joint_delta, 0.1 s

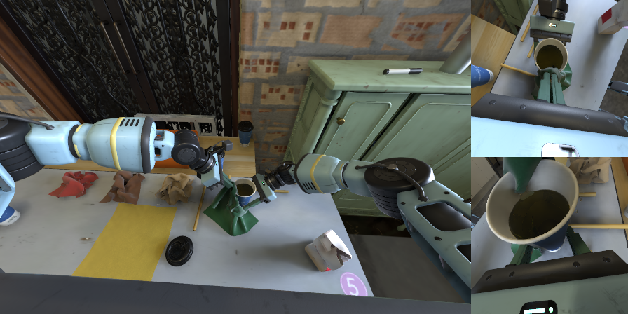R joints 97 16 -127 59 -2 53 60, 495 -10 53, -28 80 -53, 94 34 1, 63. L joints 113 34 -109 106 92 -43 -8, 478 46 182, 10 -49 -87, -98 -22 0, 2. Torso joints 459. Base. Head 3 45. Camera 162 4 628, 71 4 -71, 5 -100 0

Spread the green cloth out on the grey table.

R500501500502500501499498 L507504504509502494506502 B500500500
